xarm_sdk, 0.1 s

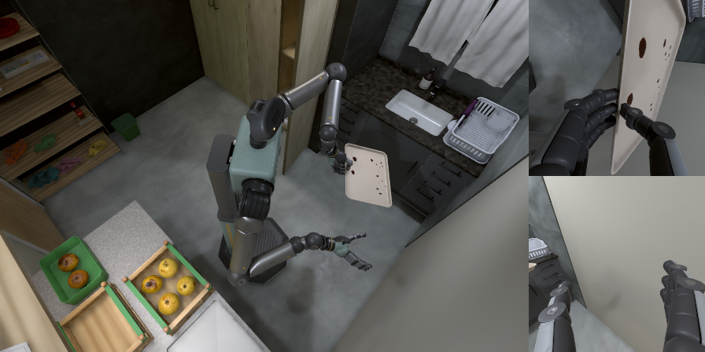R 564 -262 1169, 98 1 -18, 2 -100 5, 126, tips 0 -75 145, 23 74 147, 0 74 147, -23 74 147. L 483 164 1170, 58 0 -82, 82 1 58, 0, tips 0 11 144, 23 -6 146, 0 -6 146, -23 -6 146. Base. Camera 176 -711 2427, -7 52 -85, 99 14 0
right.set_servo_cartesian([563.8, -262.0, 1168.9, 164.0, -79.3, 17.0])
right.set_gripper_position(850)
right.move_thumb(0.0, -75.3, 145.1)
right.move_index(23.0, 73.7, 146.7)
right.move_middle(0.0, 73.7, 146.7)
right.move_ring(-23.0, 73.7, 146.7)
left.set_servo_cartesian([483.0, 164.1, 1170.0, 144.9, 0.3, 90.2])
left.set_gripper_position(0)
left.move_thumb(0.0, 11.3, 143.8)
left.move_index(23.0, -5.8, 145.5)
left.move_middle(0.0, -5.8, 145.6)
left.move_ring(-23.0, -6.1, 145.9)
base.move(0.0, 0.0, 0.0)

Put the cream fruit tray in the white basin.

right.set_servo_cartesian([563.8, -262.1, 1168.9, 163.9, -79.3, 17.1])
left.set_servo_cartesian([483.0, 164.1, 1170.5, 144.6, 0.3, 90.2])
left.move_thumb(0.0, -14.1, 127.3)
left.move_index(23.0, 2.9, 142.0)
left.move_middle(0.0, 2.6, 142.5)
left.move_ring(-23.0, 2.6, 142.8)
base.move(22.9, -6.9, 5.9)
